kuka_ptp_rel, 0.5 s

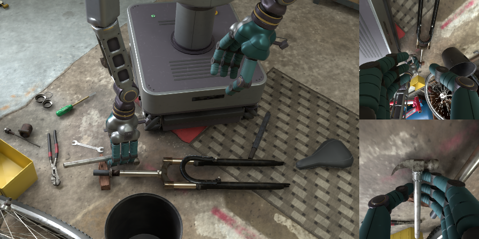R joints 47 117 -4 54 30 -20 -89, 420 -392 37, 15 -15 -98, 96 24 11, 15, tips 0 -28 232, 37 15 236, 0 15 234, -37 14 234. L joints 32 80 32 115 70 -37 85, 500 -14 513, 0 -29 -96, 100 -6 2, 59, tips 0 45 232, 37 -41 234, 0 -42 235, -37 -41 234. Torso joints 14. Camera 1372 -420 1402, -62 18 -76, 20 98 7

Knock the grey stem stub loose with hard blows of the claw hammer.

R: PTP_REL {A1 0.03, A2 -2.75, A3 0.89, A4 4.88, A5 -1.94, A6 -2.17, A7 1.35}
R: GRIP(0.1)
L: GRIP(58.9)
